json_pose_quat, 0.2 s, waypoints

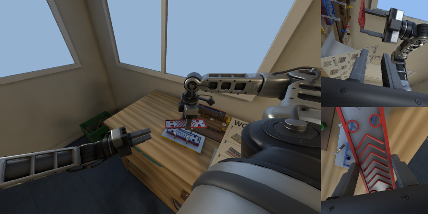R 306 -403 958, 0 0 -100, -77 64 0, 57. L 344 -204 995, -31 -95 1, 0 1 100, 25. Base. Camera 105 -58 1328, 60 -54 -59, -67 -75 0
{"right": {"position": [0.306, -0.403, 0.958], "rotation": [0.002, 0.423, -0.906, -0.001], "gripper": 0.057}, "left": {"position": [0.344, -0.204, 0.995], "rotation": [0.700, 0.696, -0.112, -0.110], "gripper": 0.025}, "base": [0.000, 0.000, 0.000]}

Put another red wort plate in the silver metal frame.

{"right": {"position": [0.322, -0.429, 0.923], "rotation": [0.000, 0.259, -0.966, 0.003], "gripper": 0.047}, "left": {"position": [0.355, -0.173, 0.998], "rotation": [0.700, 0.696, -0.113, -0.112]}}
